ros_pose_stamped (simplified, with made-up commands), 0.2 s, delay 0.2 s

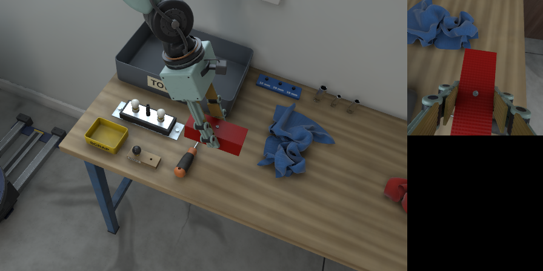R 1005 337 126, 44 2 -90, 3 -100 -1, 57. Camera 1084 -180 825, -12 57 -81, 92 37 12
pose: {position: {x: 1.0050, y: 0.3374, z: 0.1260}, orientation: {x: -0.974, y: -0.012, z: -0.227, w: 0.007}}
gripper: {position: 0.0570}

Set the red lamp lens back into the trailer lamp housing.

pose: {position: {x: 0.8870, y: 0.3551, z: 0.1350}, orientation: {x: -0.976, y: -0.011, z: -0.215, w: 0.002}}
gripper: {position: 0.0534}
